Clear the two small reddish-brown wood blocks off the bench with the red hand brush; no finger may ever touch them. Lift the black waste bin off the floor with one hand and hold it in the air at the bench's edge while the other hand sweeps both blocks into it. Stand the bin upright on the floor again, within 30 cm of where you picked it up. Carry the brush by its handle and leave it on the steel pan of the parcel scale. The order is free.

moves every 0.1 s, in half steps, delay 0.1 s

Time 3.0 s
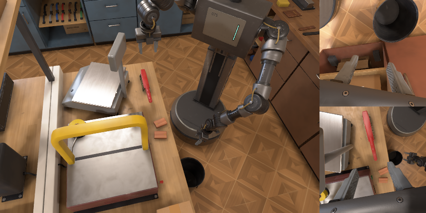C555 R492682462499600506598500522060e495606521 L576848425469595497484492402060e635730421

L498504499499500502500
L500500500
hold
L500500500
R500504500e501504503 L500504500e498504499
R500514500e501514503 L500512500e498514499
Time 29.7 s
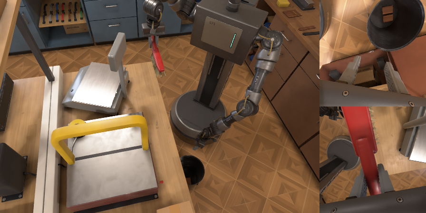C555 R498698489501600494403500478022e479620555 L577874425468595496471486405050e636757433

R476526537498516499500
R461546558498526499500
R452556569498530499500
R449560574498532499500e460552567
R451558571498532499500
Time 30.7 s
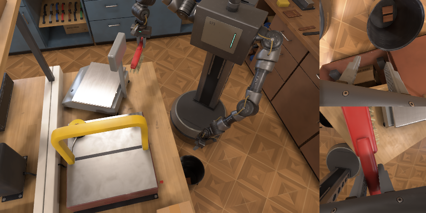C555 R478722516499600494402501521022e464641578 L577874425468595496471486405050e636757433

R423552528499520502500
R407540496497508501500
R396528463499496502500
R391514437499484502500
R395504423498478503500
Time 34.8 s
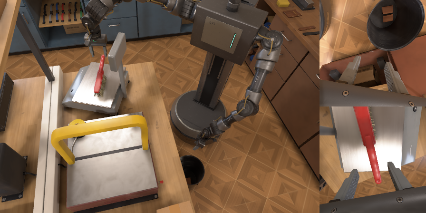C555 R422717490500600494400500500060e463647540 L577874425468595496471486405050e636757433

hold
hold
hold
hold
hold
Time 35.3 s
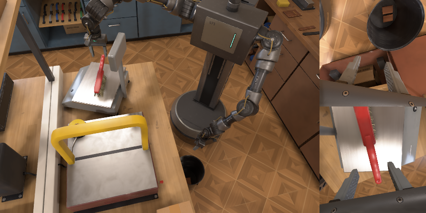C555 R422717490500600494400500500060e463647540 L577874425468595496471486405050e636757433

hold
hold
hold
hold
hold
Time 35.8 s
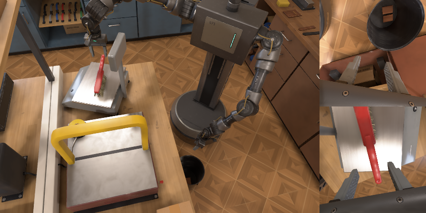C555 R422717490500600494400500500060e463647540 L577874425468595496471486405050e636757433

done
